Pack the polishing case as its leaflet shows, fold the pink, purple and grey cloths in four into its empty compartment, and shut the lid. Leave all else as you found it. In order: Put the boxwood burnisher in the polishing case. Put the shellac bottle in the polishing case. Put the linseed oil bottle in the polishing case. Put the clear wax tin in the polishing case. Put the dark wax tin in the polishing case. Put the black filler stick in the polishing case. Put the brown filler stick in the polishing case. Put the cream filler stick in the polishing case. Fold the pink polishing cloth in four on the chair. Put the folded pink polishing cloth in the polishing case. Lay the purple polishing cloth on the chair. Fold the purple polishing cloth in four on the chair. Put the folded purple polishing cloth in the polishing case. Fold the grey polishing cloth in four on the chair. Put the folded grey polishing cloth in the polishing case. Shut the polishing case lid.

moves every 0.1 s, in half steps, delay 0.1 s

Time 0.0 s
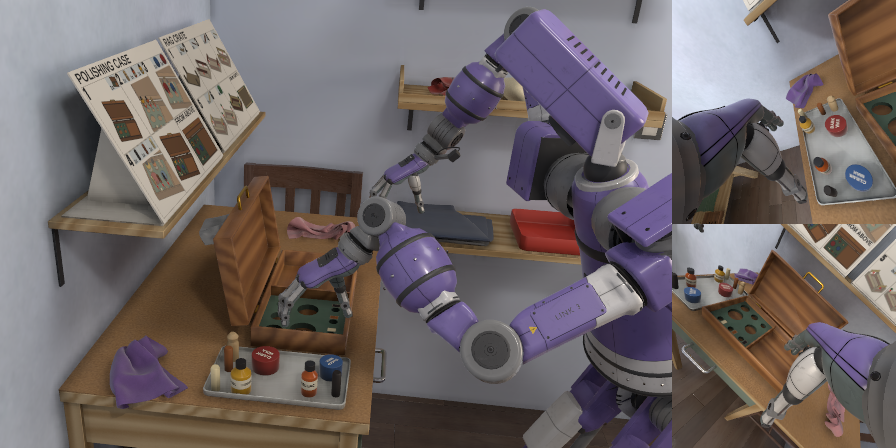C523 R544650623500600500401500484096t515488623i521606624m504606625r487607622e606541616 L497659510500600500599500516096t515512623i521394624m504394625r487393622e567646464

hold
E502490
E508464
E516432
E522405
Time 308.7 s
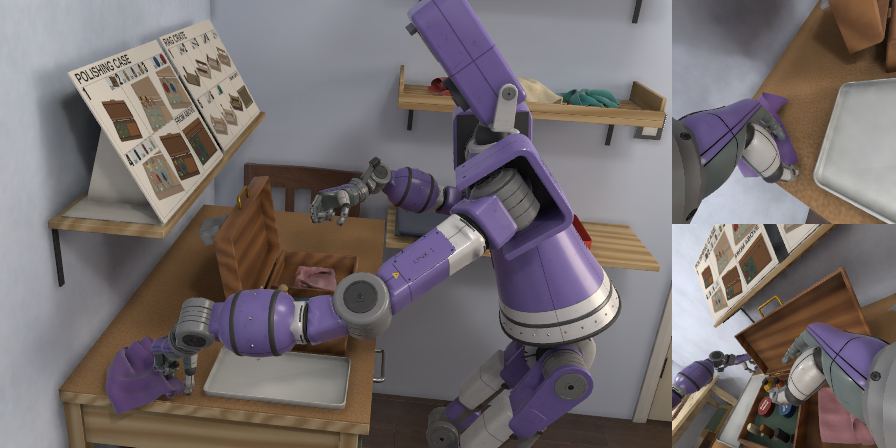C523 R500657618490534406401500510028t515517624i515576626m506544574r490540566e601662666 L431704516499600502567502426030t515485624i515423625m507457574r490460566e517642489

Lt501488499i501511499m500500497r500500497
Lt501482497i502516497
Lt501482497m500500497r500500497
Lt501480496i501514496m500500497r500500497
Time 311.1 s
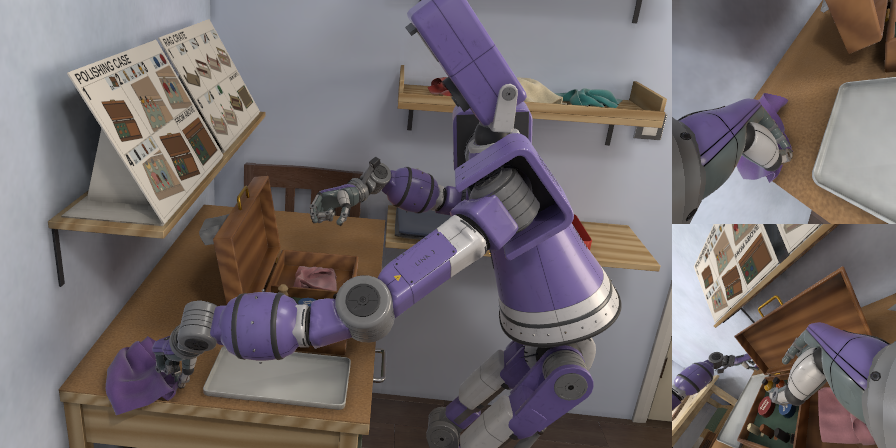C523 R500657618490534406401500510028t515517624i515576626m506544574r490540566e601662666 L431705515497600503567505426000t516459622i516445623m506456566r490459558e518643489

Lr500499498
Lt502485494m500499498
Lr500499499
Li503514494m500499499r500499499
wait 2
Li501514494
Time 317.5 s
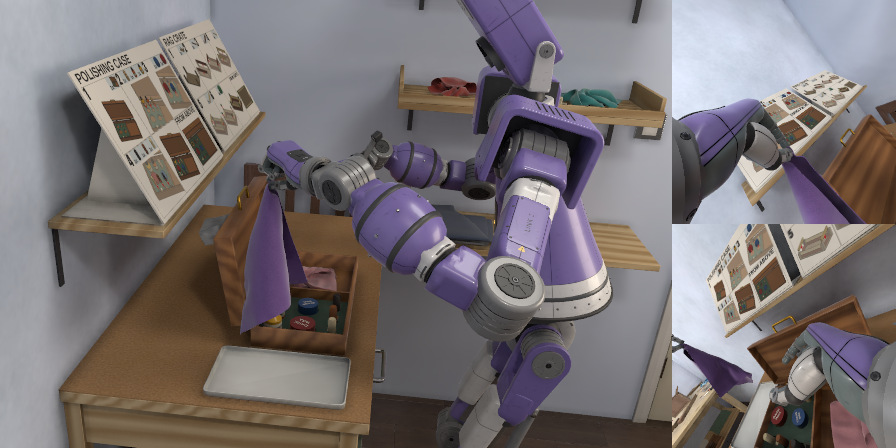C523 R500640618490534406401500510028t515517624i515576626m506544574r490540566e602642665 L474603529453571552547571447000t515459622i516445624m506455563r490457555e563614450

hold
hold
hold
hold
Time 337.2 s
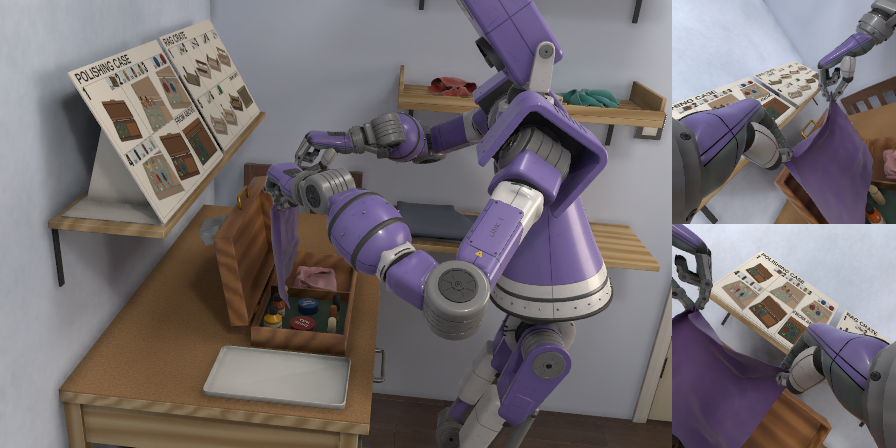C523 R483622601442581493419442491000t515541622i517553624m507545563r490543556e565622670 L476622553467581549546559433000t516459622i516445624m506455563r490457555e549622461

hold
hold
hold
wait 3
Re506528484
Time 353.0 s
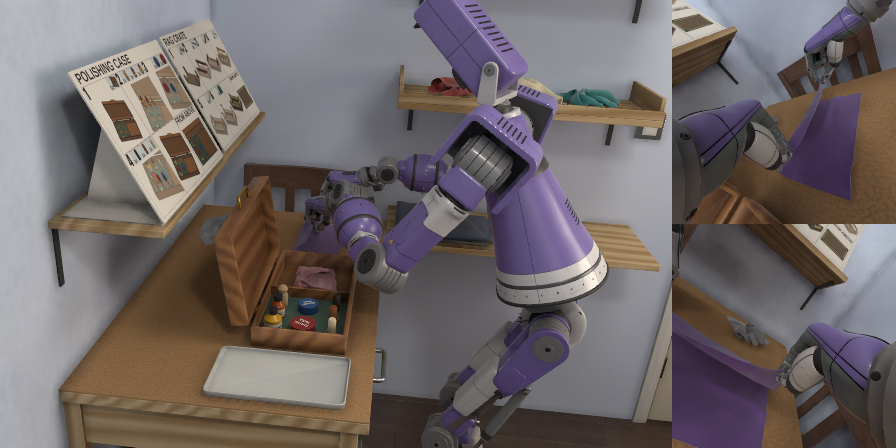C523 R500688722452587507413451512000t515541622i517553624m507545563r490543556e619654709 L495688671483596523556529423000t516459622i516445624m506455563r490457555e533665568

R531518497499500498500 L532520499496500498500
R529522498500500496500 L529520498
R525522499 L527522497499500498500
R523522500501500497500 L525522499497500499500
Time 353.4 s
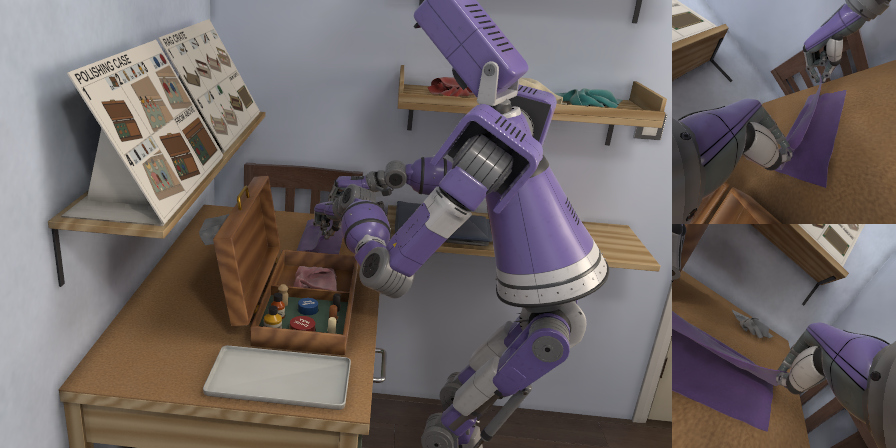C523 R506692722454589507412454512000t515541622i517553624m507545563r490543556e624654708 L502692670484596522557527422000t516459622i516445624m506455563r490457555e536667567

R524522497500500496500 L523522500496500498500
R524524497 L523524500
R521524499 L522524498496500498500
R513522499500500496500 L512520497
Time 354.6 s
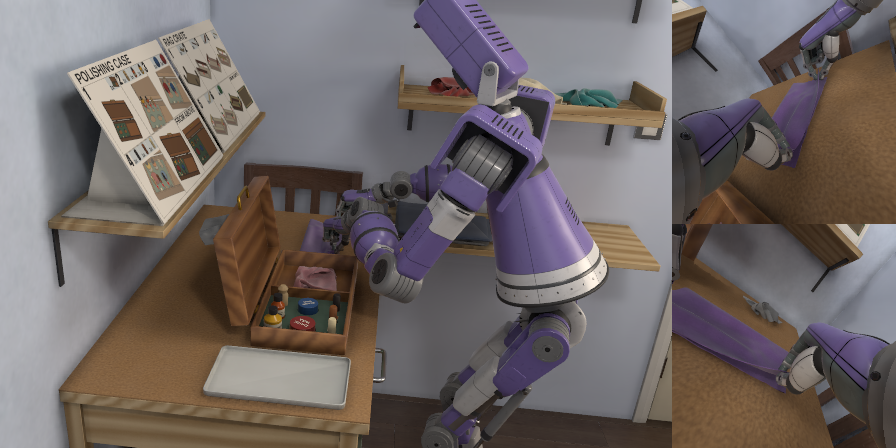C523 R512702721460591506410459513000t515541622i517553624m507545563r490543556e626654708 L508702670488598517558521421000t516459622i516445624m506455563r490457555e540670568

hold
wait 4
R500500500500500496500 L500500500497500499500
R500500500499500491500 L500500500495500496500
R500500500498500485500 L498502501492500495500
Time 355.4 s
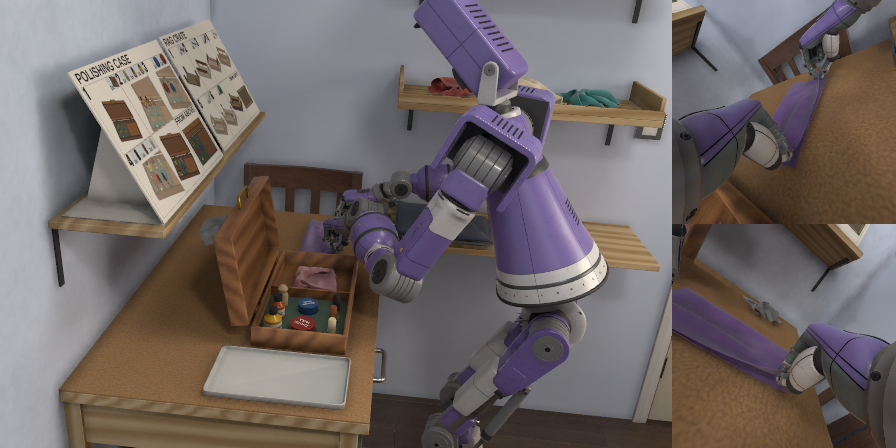C523 R512702721462592506409461513000t515541622i517553624m507545563r490543556e625654708 L508702670488598516558520421000t516459622i516445624m506455563r490457555e539669569

R500502500498500478500 L498502501491500494500
R498502501497500473500 L501502502490500492500
R498502501497500473500t502514495 L500502500490500492500
R500502500496500479500t502510497i502489496m500500502r500499502 L502502499491500494500
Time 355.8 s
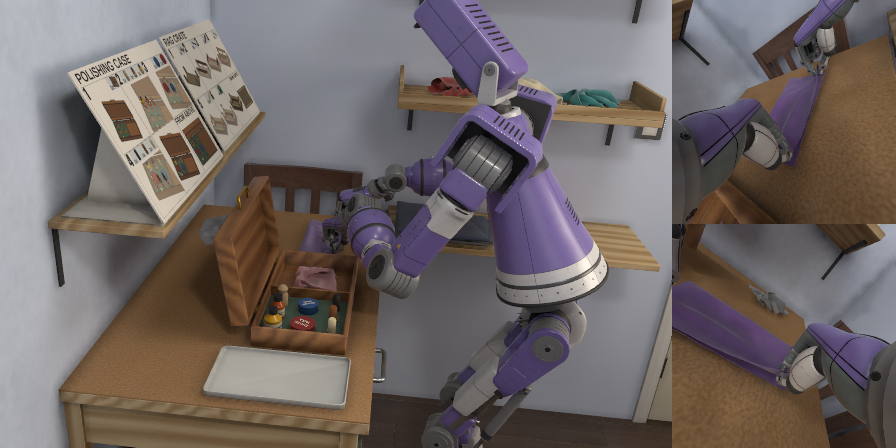C523 R513703721477597504404477514000t515541622i517553624m507545563r490543556e620651711 L508703670493599509559511420000t516459622i516445624m506455563r490457555e537668572

R502500499498500485500t501500500i500500499m500499507r500499505 L502500499492500495500t501487495i502513495
R504500500499500491500t500493502i499506501m500499506r500498509 L502500499495500496500t501489496i502511496
R503500501500500493500t500492502i498506501m499499508r500498507 L502500499t501490497i502510496
R503500501499500491500t500489501i498509501r500499505 L501500497497500499500t500494498i501506498m500500502r500501502
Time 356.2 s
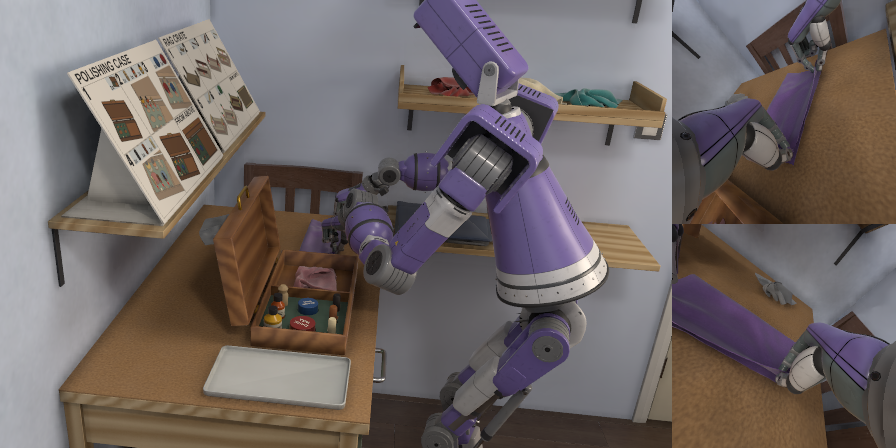C523 R514703721487599502402487514000t515538624i516557625m507544569r490541563e617650712 L508703669497600505559506419000t516459623i516445624m506455563r490457555e537667574

R503498498497500492500t500495500i499504500 L501502497t500502500i500499500m500500504r500501505
R504500500497500492500t500494500i499506500m500500502 L502500496499500498500t500510501i499493501m500503508r500500507
R504500500499500491500t500498500i500502500 L502500496499500498500t499509502i499494501m500501509r500500507
R504500500499500491500t500494500i500507500 L502500496499500498500t499510501i498491501m500500506r500501505
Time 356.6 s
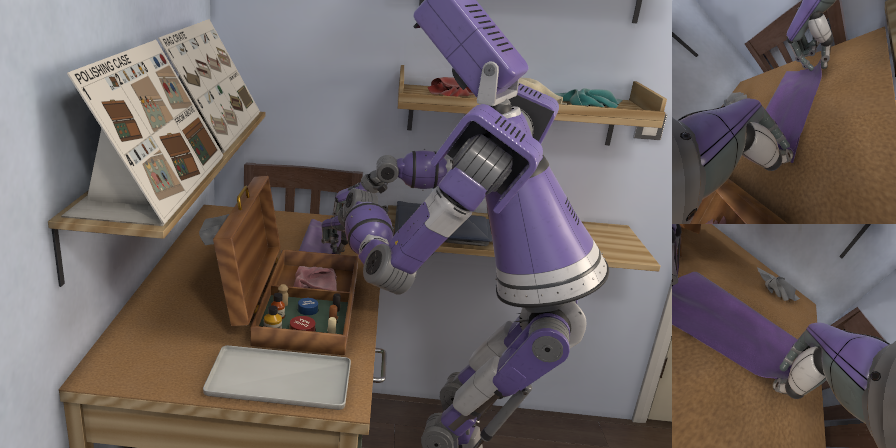C523 R515703721494600501401494514009t515529624i515564625m506544574r490540566e616649713 L509703668497600503559504419000t516464623i516441625m506457569r490458561e537667573

R506500499500498493500i500505500 L503500498499500498500t500504501i499496501m500499503r500502503
R509500499500500496500 L503500498497500499500t500506500i499495500
R513500499499500498500 L504500495497500499500t500502500i500499500m500500501r500501501
R516500499499500498500 L504500495499500498500t500505500i500496500
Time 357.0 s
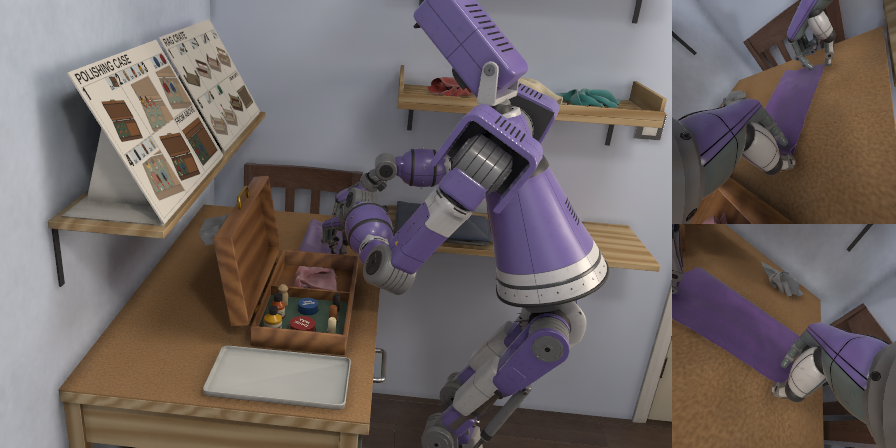C523 R516703721498600500401498514016t515525624i515569625m506543575r490540566e616649714 L509703668498600502559503419011t515472624i515435626m506456574r490460566e537667573

R516500499 L504500495499500498500
R516500499501500497500 L506500494i500497500
R515498498t500499500i500501500 L506500491499500498500
R509488499500510500500 L506500491
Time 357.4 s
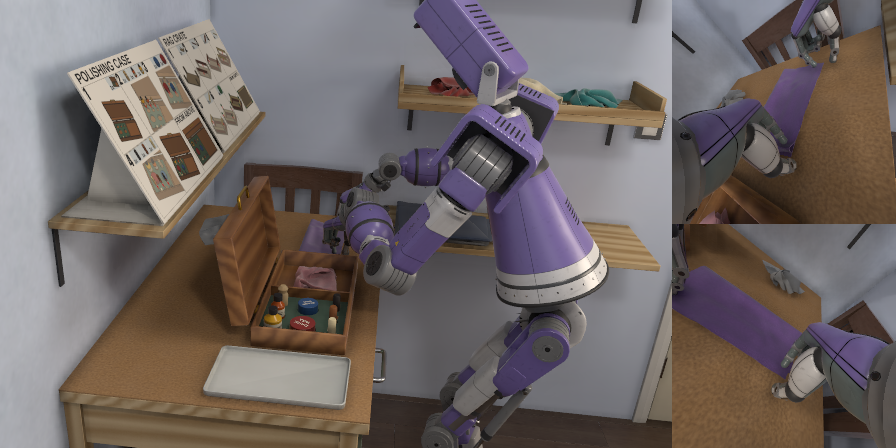C523 R520703721500600501401500514017t515524624i515569625m506543575r490540566e619647714 L510703666499600501559502419017t515476624i515431626m506456574r490460566e537667572

R500476500499520503500t500498500i500502500 L506500491
R491470501500524504500 L507502489497500499500
R488468500502526503500 L507502489
R488468500502526503500 L508498490
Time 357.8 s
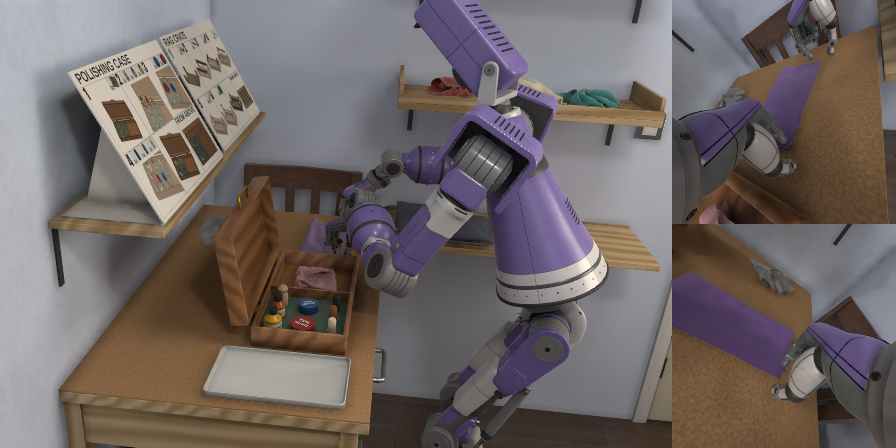C523 R520698721497600501404497528019t515523624i515571625m506543575r490540566e619649713 L512703664500600500559500419017t515476624i515431626m506456574r490460566e537668570

R487470501502526503500t500499500i499501500 L508494490t500501500i500499500
R486478500502526503500 L506484491503502501500
R486486500501526502500t500498500i499502500 L504474495504502502500t500501500i500499500e490496487
R486492500501528502500i500501500 L504470495504502502500
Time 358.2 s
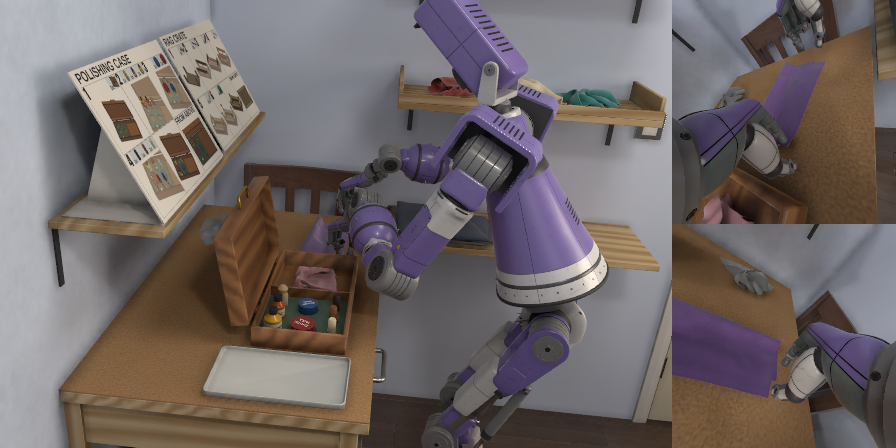C523 R517692721495600503412494547020t515522624i515572625m506543575r490540566e615652711 L513701662499600501558501419018t515476624i515430626m506456574r490460566e537668568

R486494500501528502500i500502500 L502468496505502504500t500501500i499499500
R484494501502528499500 L502468496505502504500
R484496501502528499500t500499500 L503468493504502502500t500502500i500498500
R484498501502528499500 L501470490504502502500
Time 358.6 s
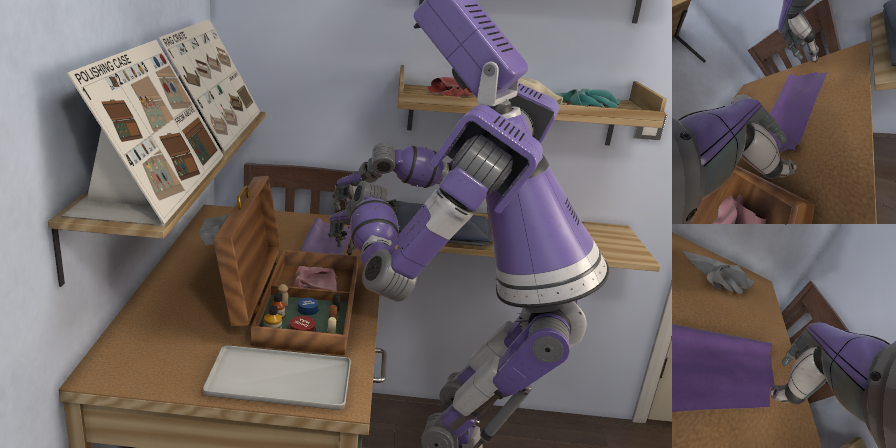C523 R513691721495600504424494565023t515521624i515574625m506543575r490540566e608657706 L514694661497600505557506418019t515477624i515430626m506456574r490460566e536667566

R484498501501528502500t500498500i500501500 L499470487505504504500
R485498498501526502500 L496472482505508504500
R484498501502526499500i500501500 L494474475504512502500i500499500
R484498501502528499500i500501500 L491474470506512501500
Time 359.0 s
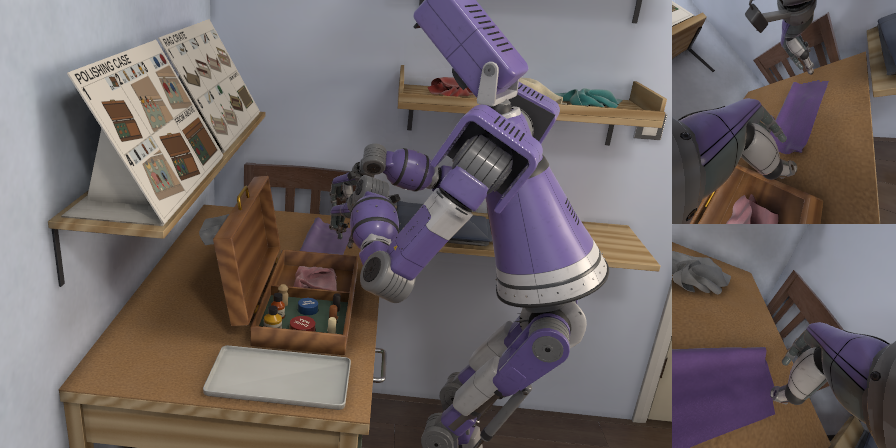C523 R510690721496600505439493579025t514519624i515574625m506543575r490540566e601659702 L513687658494599508553510416021t515478624i515428626m506456574r490460566e533666561

R483498499503528501500t501499500i500501500 L487476468506512501500t501501500
R483498499503528501500i500501500 L487478468506514501500
R484498501500528500500t500498500i500501500e459498483 L489476467505514504500t500501500i500499500
R484498501500528500500i500501500 L489476467505512504500t500501500
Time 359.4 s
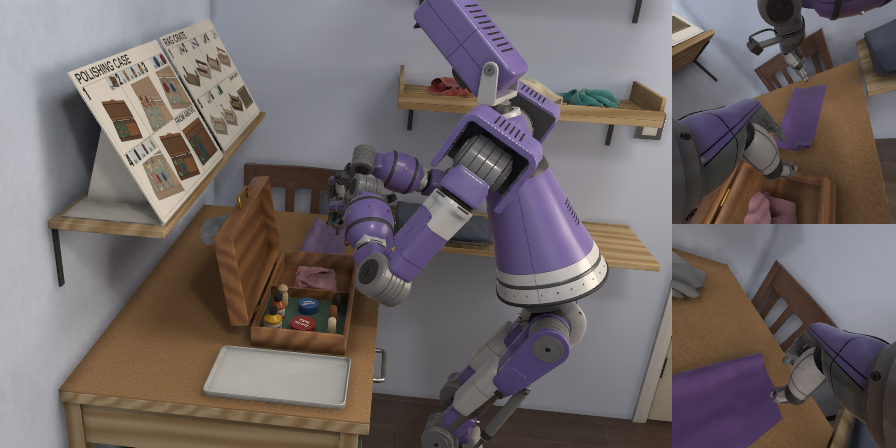C523 R506690722497600507457492590026t515518624i515576625m506543575r490540566e592660697 L511682651494599513544515411022t515479624i515427626m506456574r490460566e530663552

R484498501503528501500i500501500 L487478468506512501500t500501500
R484498501503526501500 L487478468506512501500t500501500
R484498501500524500500 L488478470506512501500
R488500500500518500500 L493486478503508501500
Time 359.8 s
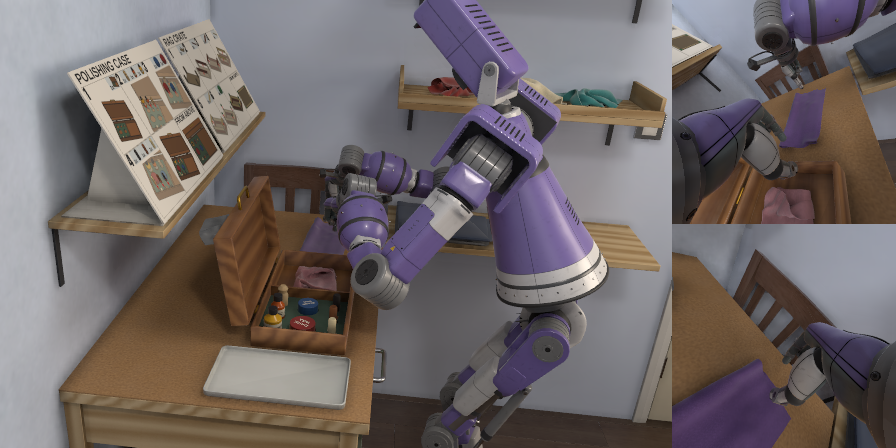C523 R503689722498600508476491597028t515517624i515577625m506543575r490540566e583660693 L508677644493598518535519408024t515480624i515426626m506456574r490460566e528659542

R493498500502512499500 L496492486501506502500
R498500501502506499500 L499496494
hold
R500500500
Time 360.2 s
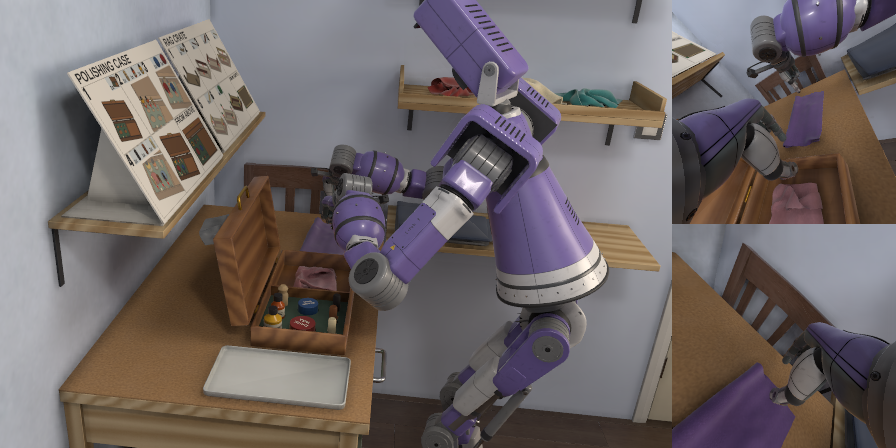C523 R502689722499600509484491598028t515517624i515577625m506543575r490540566e581659692 L507675642493598519532520407024t515480624i515426626m506456574r490460566e527657540

hold
R500500500
R501506502498504501500
R502516503498508501500
R500528504500516500500
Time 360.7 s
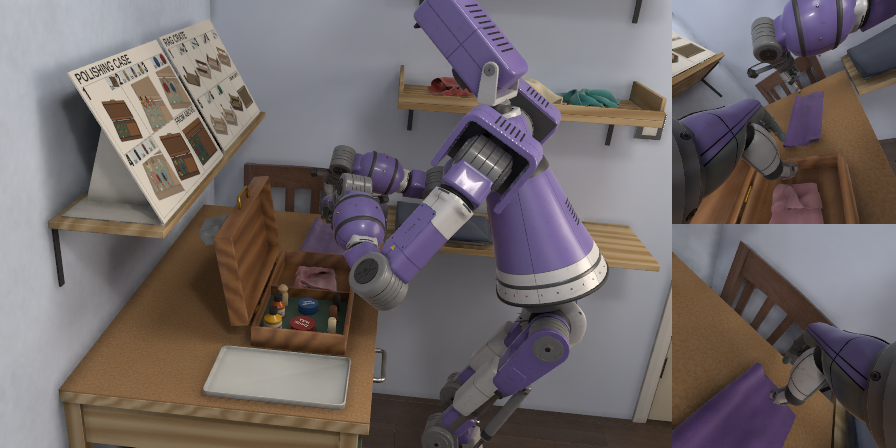C523 R502690722499600508487492599028t515517624i515577625m506543575r490540566e580659691 L507675642493598519532520407024t515480624i515426626m506456574r490460566e527657540

R501538506500522500500
R503542508497524499500
R504542507497524499500
R502536503500516500500
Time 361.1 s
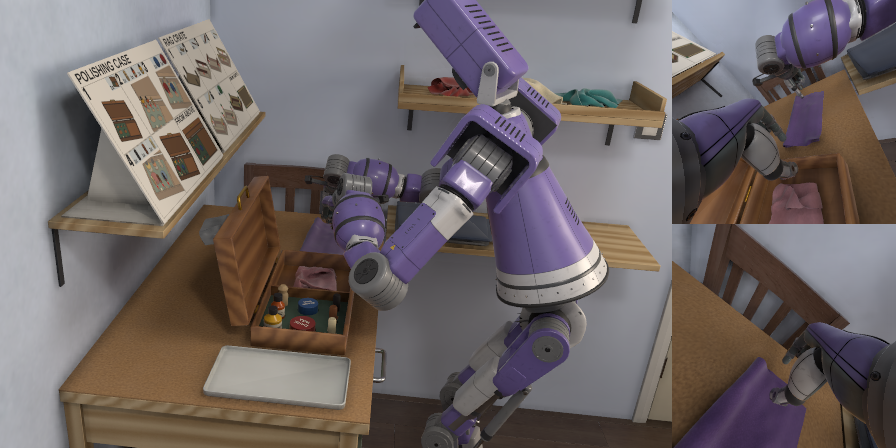C523 R502699724501600507505493600028t515517624i515577625m506543575r490540566e577660687 L507675642493598519532520407024t515480624i515426626m506456574r490460566e527657540

R498526501
R495516503
R490510504
R483506503
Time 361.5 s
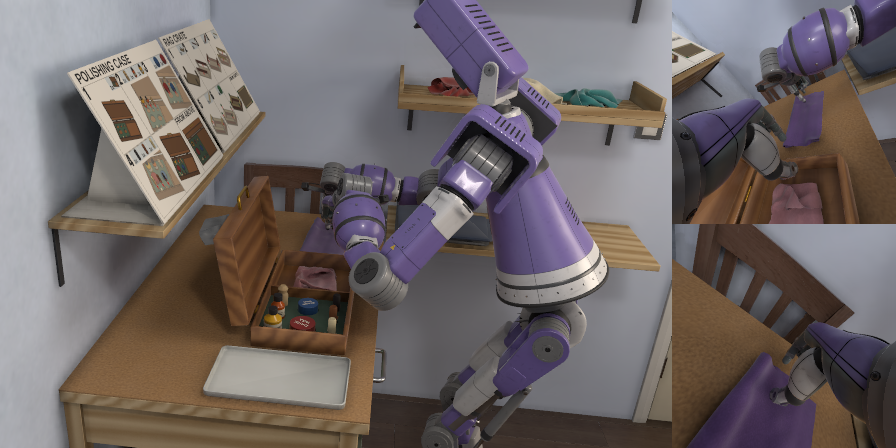C523 R501703724501600507507493599028t514517624i515577625m506543575r490540566e575659686 L507675642493598519532520407024t515480624i515426626m506456574r490460566e527657540

R482504504
R482504504t503500500
R480502506t504500501 L498500501
R482500504500500500500t505500501
